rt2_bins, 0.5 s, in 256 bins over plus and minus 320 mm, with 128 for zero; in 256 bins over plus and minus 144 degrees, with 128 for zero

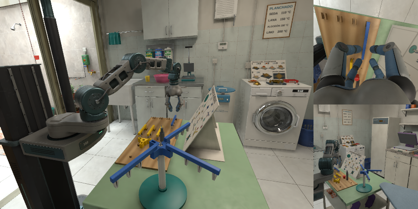R 501 446 127, 0 0 -100, 81 -58 0, 39, tips 0 -29 157, 29 0 157, 0 29 157, -29 0 157. Base. Camera 676 -520 471, -28 91 -30, 96 27 -5

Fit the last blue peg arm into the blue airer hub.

0 125 141 111 128 128 121 193 128 128 128 129 128 128 128 128 128 128 128 128 128 128 128
